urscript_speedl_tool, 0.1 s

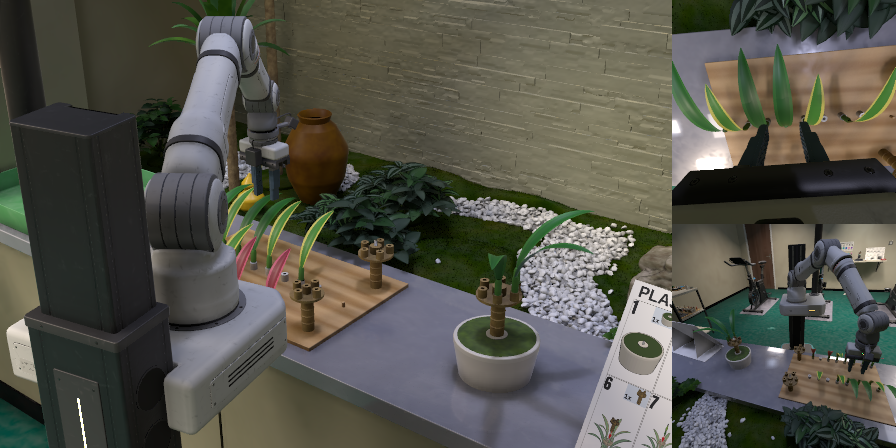R -174 817 1998, 0 100 0, 78 0 -63, 39. Base. Camera 999, -1 41 91, 100 2 0

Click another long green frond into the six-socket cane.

speedl(in_tool([-0.004, 0.001, 0.127, 0.00, 0.00, 0.00]), a=5)
rq_move(164)
set_base([0.000, 0.000, 0.00])
